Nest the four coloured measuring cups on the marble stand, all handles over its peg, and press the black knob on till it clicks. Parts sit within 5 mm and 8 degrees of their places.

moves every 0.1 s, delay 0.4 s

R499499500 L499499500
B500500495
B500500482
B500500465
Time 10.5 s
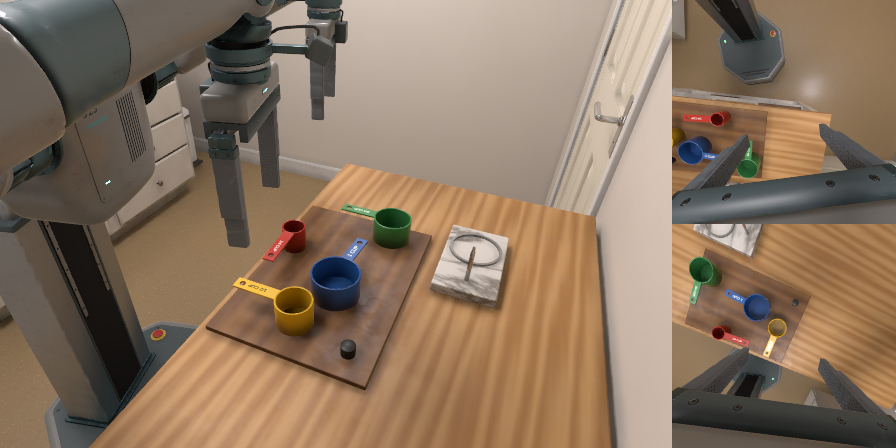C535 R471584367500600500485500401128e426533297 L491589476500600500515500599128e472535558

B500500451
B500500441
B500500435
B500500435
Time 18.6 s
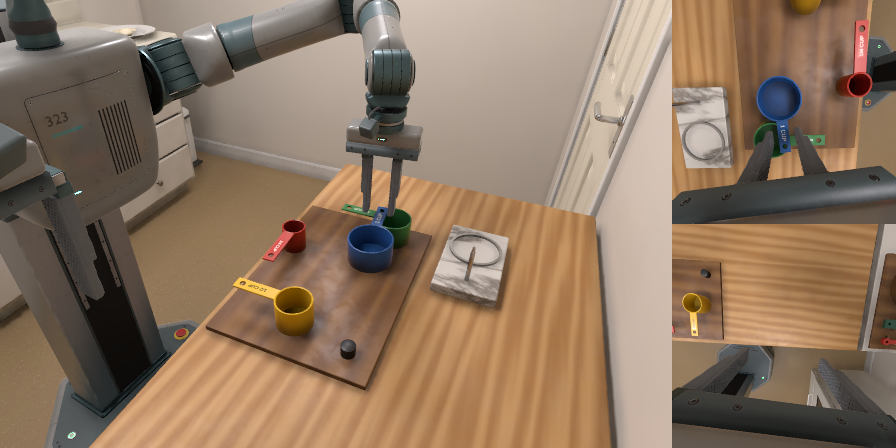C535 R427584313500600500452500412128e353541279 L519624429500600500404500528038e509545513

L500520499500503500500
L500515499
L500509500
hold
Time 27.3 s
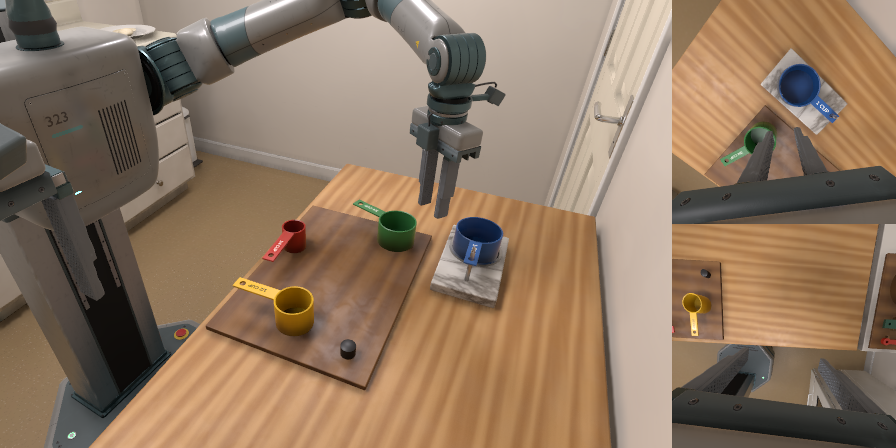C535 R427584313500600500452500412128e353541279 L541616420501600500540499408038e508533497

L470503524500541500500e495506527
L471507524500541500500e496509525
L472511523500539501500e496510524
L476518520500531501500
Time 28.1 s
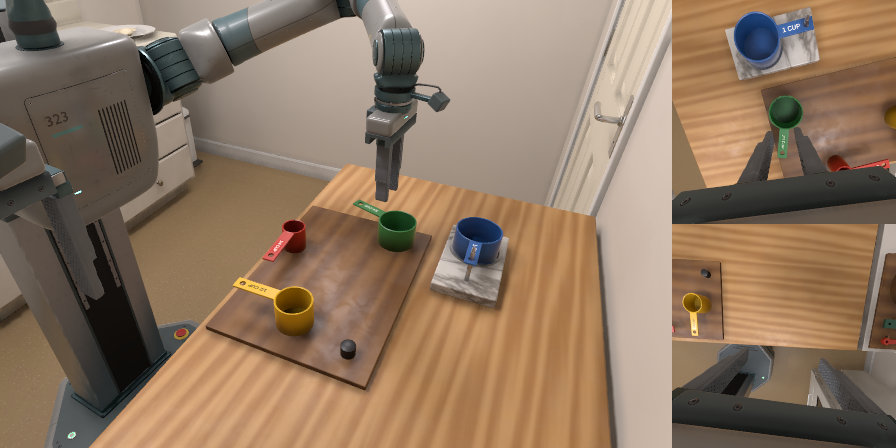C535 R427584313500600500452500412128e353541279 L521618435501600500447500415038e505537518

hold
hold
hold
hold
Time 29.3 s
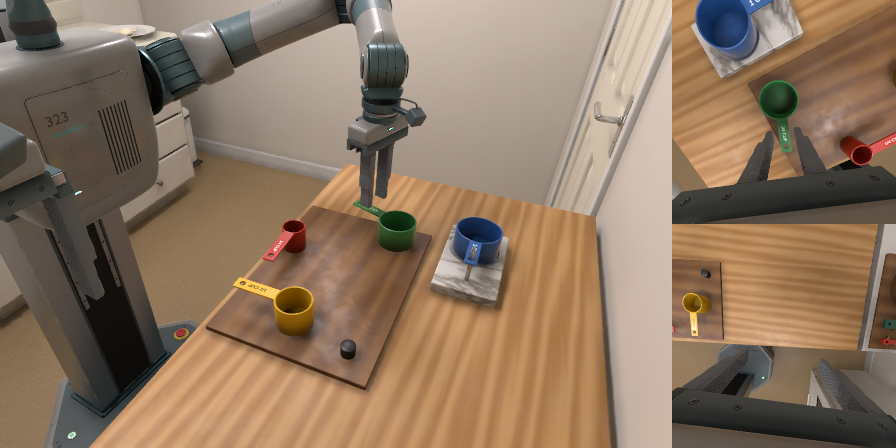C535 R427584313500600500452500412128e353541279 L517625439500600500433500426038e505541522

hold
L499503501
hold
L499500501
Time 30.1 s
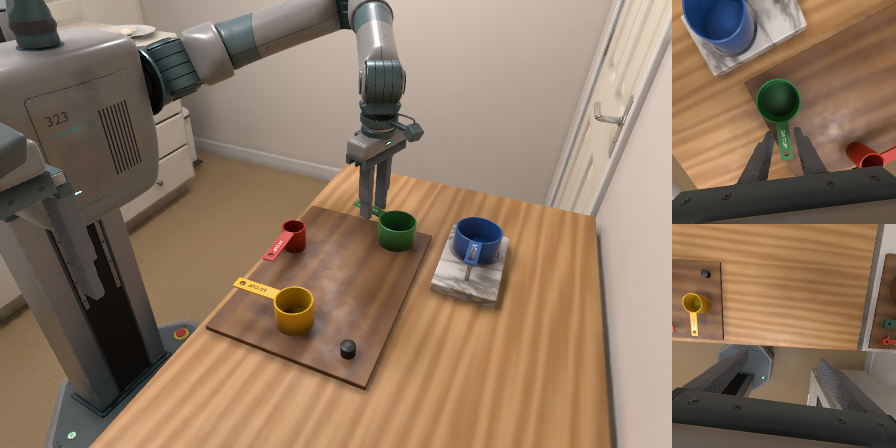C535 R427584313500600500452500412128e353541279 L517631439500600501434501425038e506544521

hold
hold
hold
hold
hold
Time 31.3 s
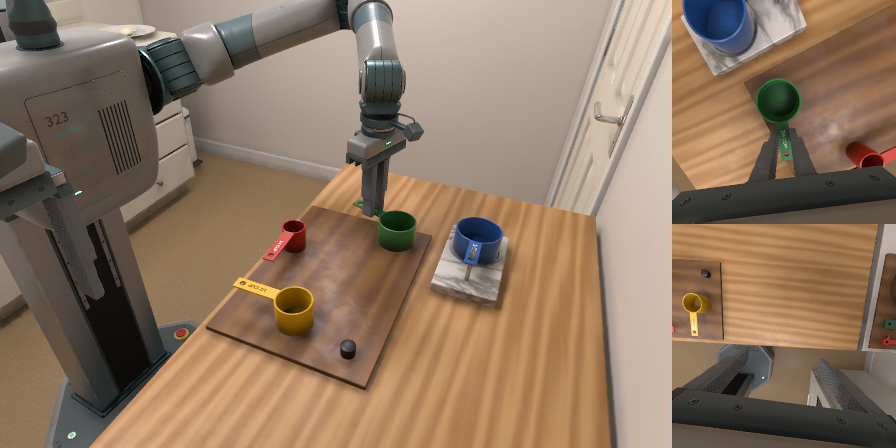C535 R427584313500600500452500412128e353541279 L517631439500600500434500425020e506544522

L523464481500467500500
L527478477500460500500
L529486476500457500500e504486465
L531492475500457499500e504488463
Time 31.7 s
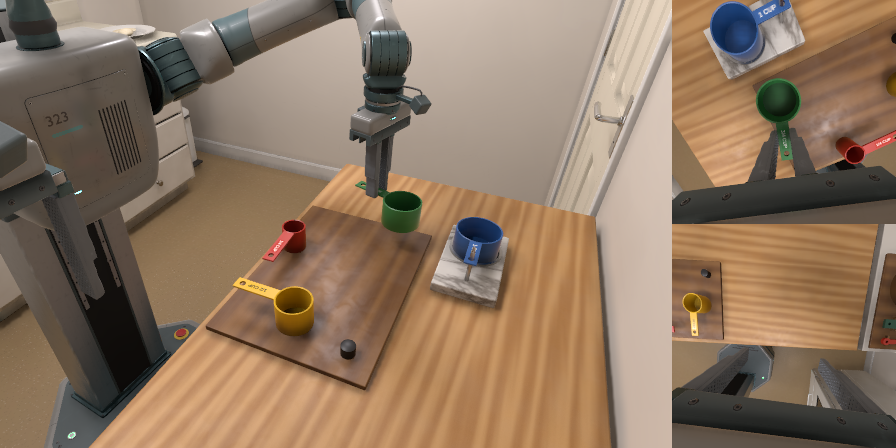C535 R427584314500600500452500412128e353541279 L518619438500600500436500423020e504537521

L532495475500457499500e504490462
L532498474500456499500
L532499474500456499500
L532499474500456499500
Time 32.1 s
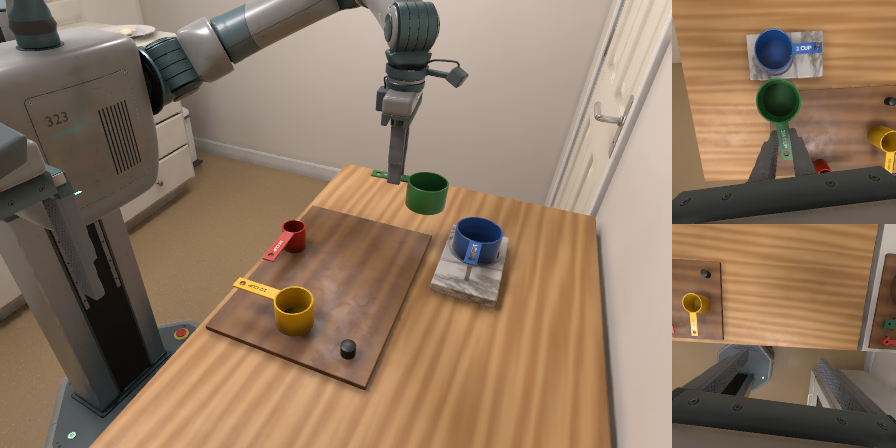C535 R427584313500600500452500412128e353541279 L527607431499600500475500403020e504532513

L532499474500457499500
L532499474500457499500
L532500474500457499500
L533503474500457499500
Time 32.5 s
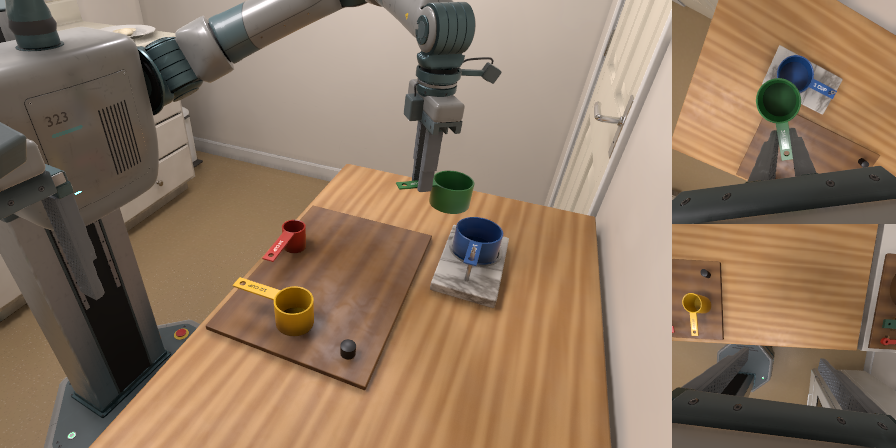C535 R427584313500600500452500412128e353541279 L538606422499600501526501403020e505529500

L533507474499460498500
L528515478499471498500
L520522484500484499500
L511519492500494499500
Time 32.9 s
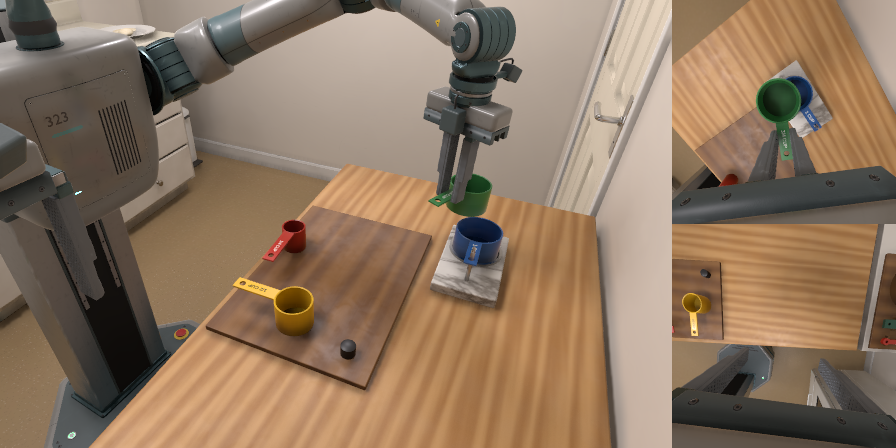C535 R427584313500600500452500412128e353541279 L549606413499600501570501428020e507529486

hold
hold
hold
hold
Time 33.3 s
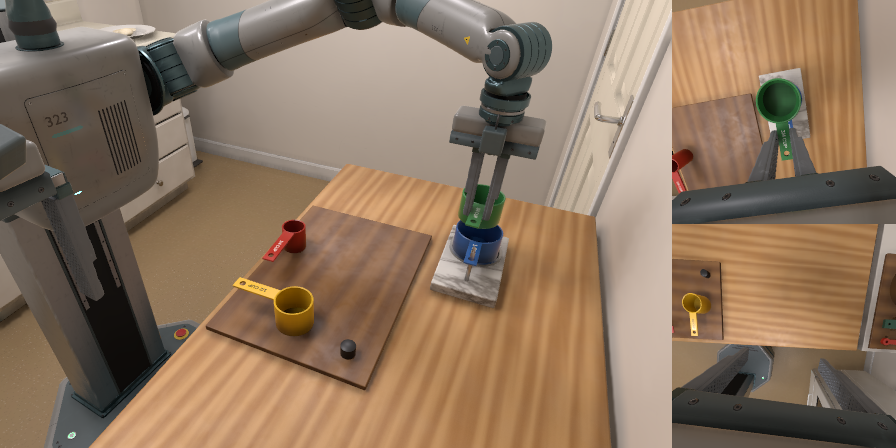C535 R427584313500600500452500412128e353541279 L558610405500600500590500457020e508534473

L500499501
hold
hold
L499503501
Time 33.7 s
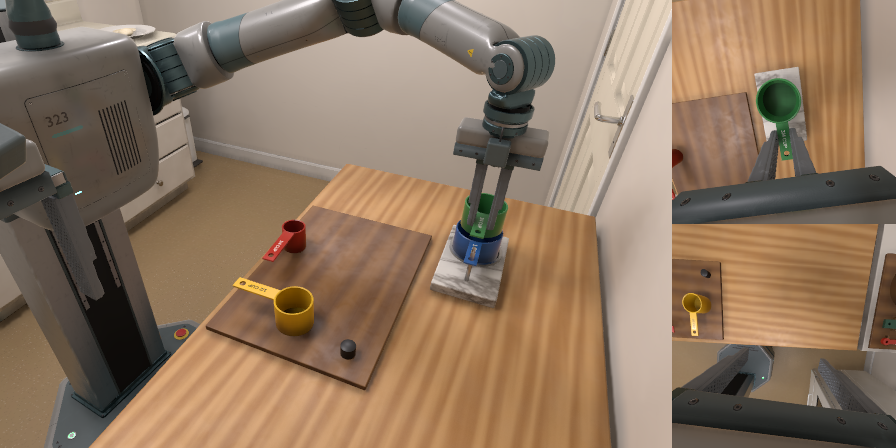C535 R427584313500600500452500412128e353541279 L560614404500600500592500460020e508536471

L499507501
L499515502
L499521502
L499523502e507519499
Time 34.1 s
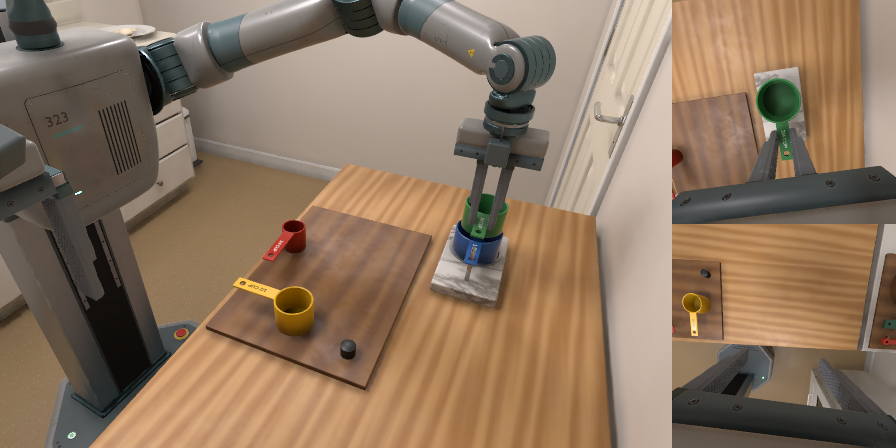C535 R427584313500600500452500412128e353541279 L560614404500600500592500460020e508536471

L499521501
L499517501
L499513501
L499509501
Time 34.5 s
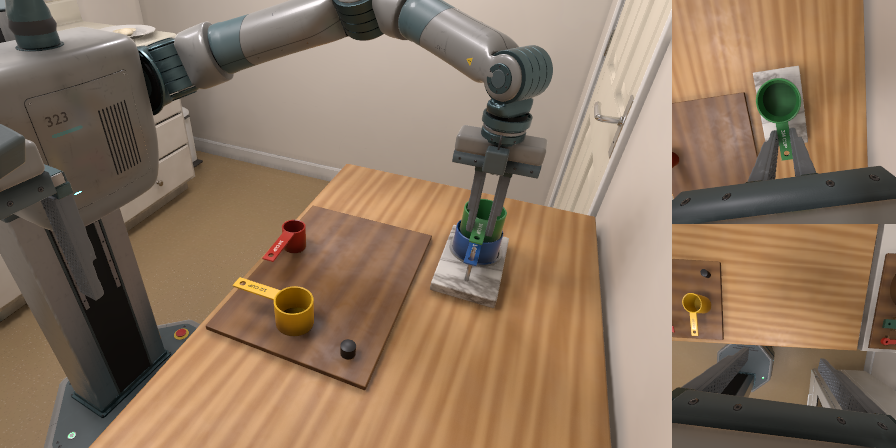C535 R427584313500600500452500412128e353541279 L560618404500600500592500460020e509538471

L499507501
hold
hold
hold
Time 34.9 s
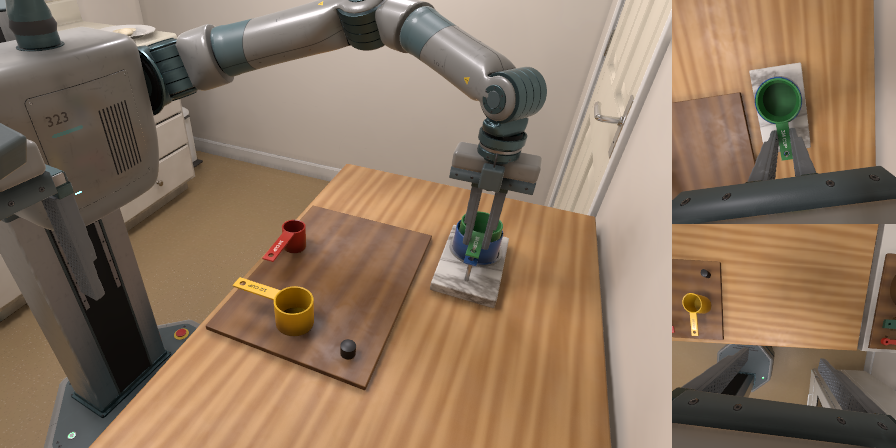C535 R427584313500600500452500412128e353541279 L560624404500600500592500460020e511543472

hold
hold
hold
hold
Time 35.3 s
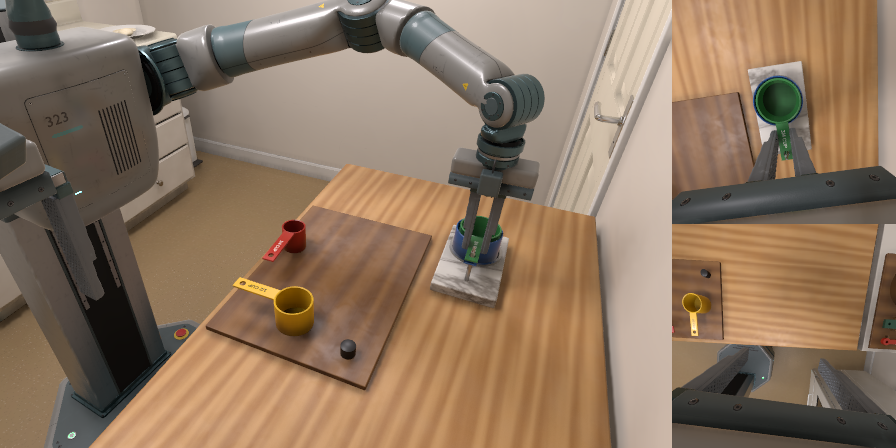C535 R427584313500600500452500412128e353541279 L560627404500600500592500460020e511544472

L500498502
hold
hold
L499499501
hold
hold
L499499501500500500513
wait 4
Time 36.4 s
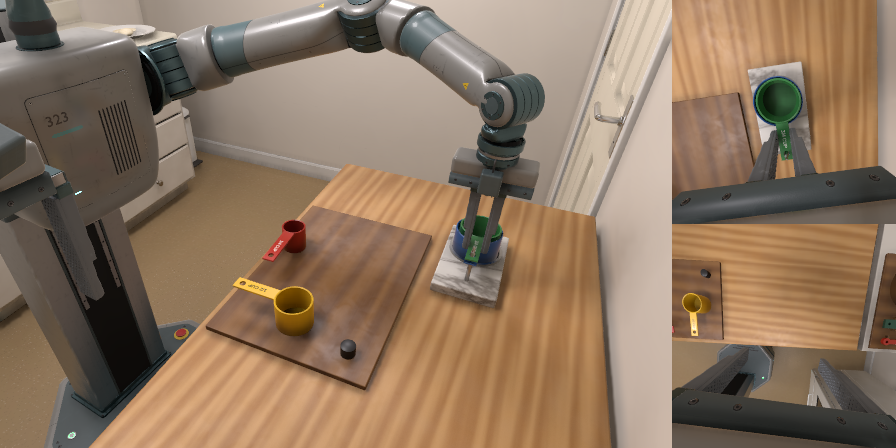C535 R427584313500600500452500412128e353541279 L560627404500600500592500460020e511543472

hold
L494484500500500500504
L486470498500501500500
L466465493500507500500
L446473487500516500500
L431485484500526500500
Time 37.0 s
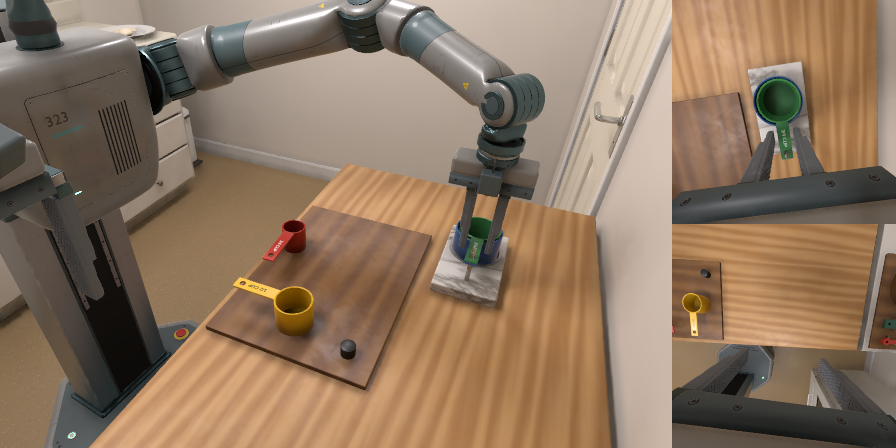C535 R427584313500600500452500412128e353541279 L560626404500600500592500460033e511543472

L426493482500534501500
L424497481500539501500
L423499481500541501500
L423499481500542501500
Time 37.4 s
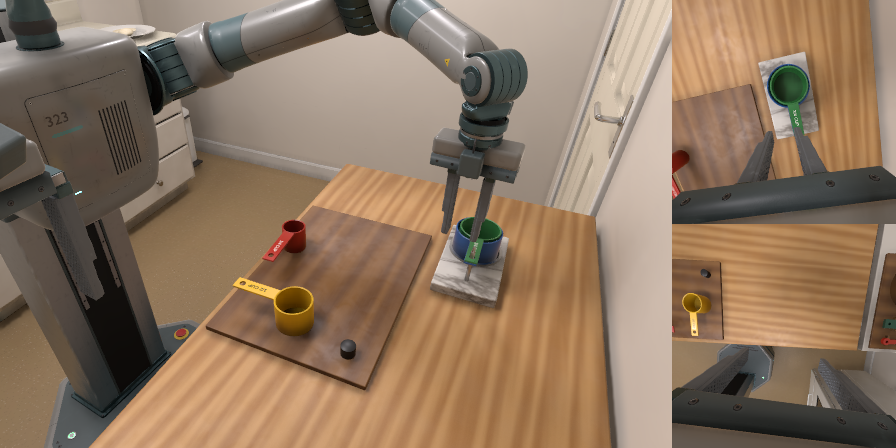C535 R427584313500600500452500412128e353541279 L548617401501600500587500450037e509536475

L422500481500542501500
L423500482500542501500e495495480
L423500481500542501500e494495476
L423500481500542501500e493496471
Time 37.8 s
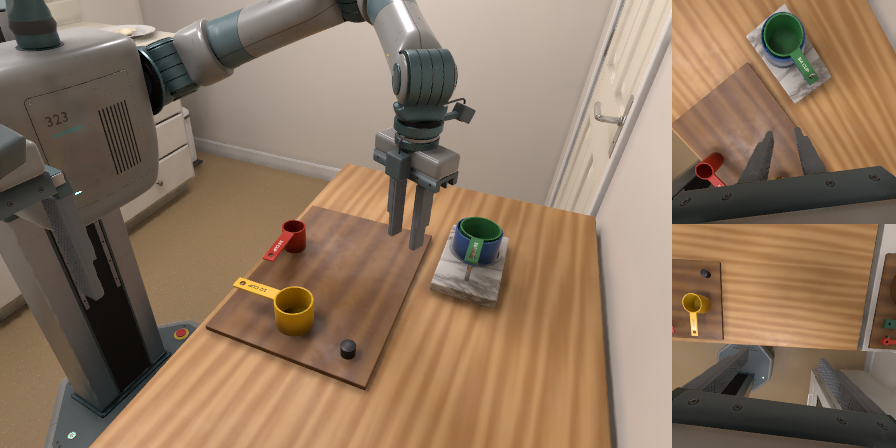C535 R427584313500600500452500412128e353541279 L523616394501600500557500418037e507531476

L423502481500541501500e492498467
L426506482500539501500e492502464
L431513484500535501500e492506462
L447520488500525501500e495510467
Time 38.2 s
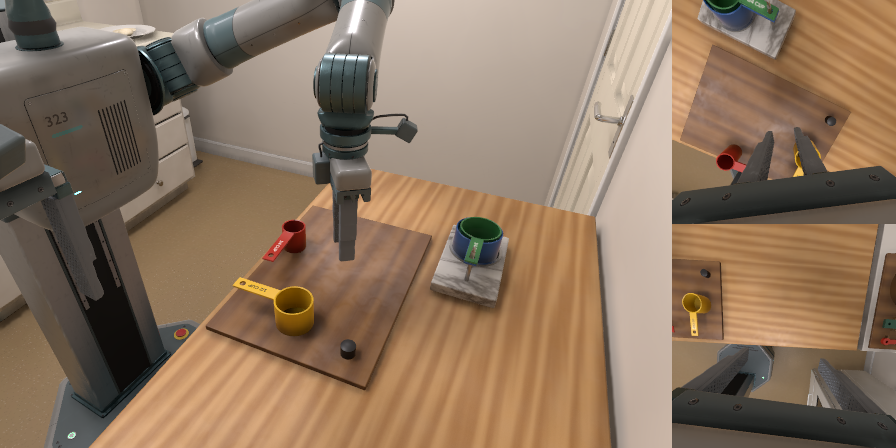C535 R427584313500600500452500412128e353541279 L498616387501600500512500401037e505528471

L464524493500514501500
L482518497
L492510500
hold
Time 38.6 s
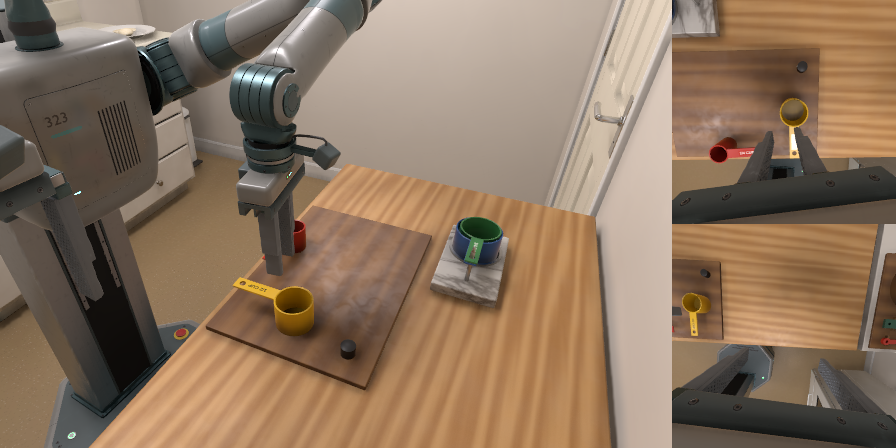C535 R427584313500600500452500412128e353541279 L473619381501600500468501405037e502527459

hold
hold
hold
hold
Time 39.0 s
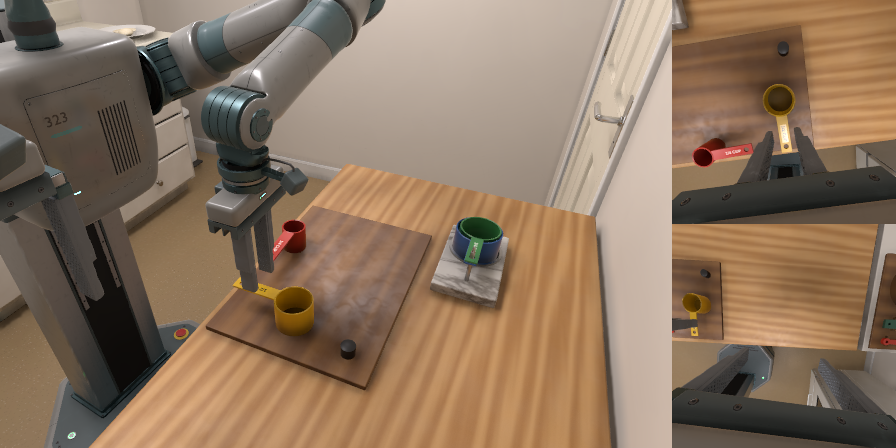C535 R427584313500600500452500412128e353541279 L467624379501600501460501408037e501530452

hold
L501499501
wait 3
L500509502
L499517502
